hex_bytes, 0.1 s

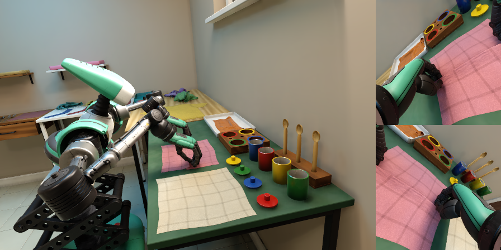R -40 396 752, 3 100 2, 99 -3 16, 0, tips 17 53 116, 20 61 124, 4 60 122, -12 62 122, -28 64 109. L -73 395 944, 3 100 0, -99 3 -16, 2, tips 16 -44 120, 21 -62 125, 4 -62 124, -13 -60 121, -27 -62 109. Base. Camera 1189, -4 31 95, 99 11 0

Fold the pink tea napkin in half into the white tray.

800800808800800800FFF7ED75A83C80685482280082481D8008158007FF81C8007FC7FF805800800800E997FC8418117FD7DA8098007F28078007E08008007E0800800800800
